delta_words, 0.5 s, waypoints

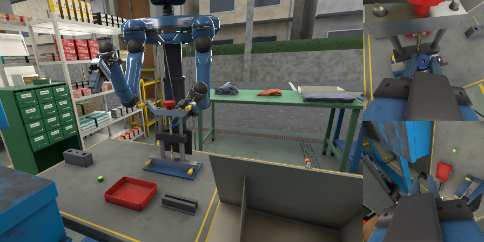R -367 109 814, -10 68 -72, 10 73 68, 22. L -40 294 849, -56 61 -56, -69 2 72, 34. Base. Camera 1231, -1 31 95, 100 4 0

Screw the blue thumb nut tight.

R down 1 L down 1 near 2 cw 39 tipright 2 close 10 B500500500
